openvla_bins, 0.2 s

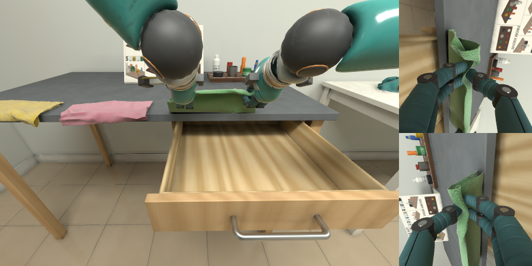R 140 -106 431, -1 2 100, 1 100 -2, 0, tips 0 -10 146, 12 6 148, -12 7 148. L -36 -105 421, -2 -1 100, 0 -100 -1, 0, tips 0 8 147, 12 -5 148, -12 -7 148. Base. Head 0 32. Camera 1061, 0 -85 -52

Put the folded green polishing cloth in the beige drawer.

135 123 114 116 128 128 0 128 128 128 128 128 128 128 128 128 136 123 114 114 128 128 0 128 128 128 128 128 128 128 128 128 128 128 128 128 128
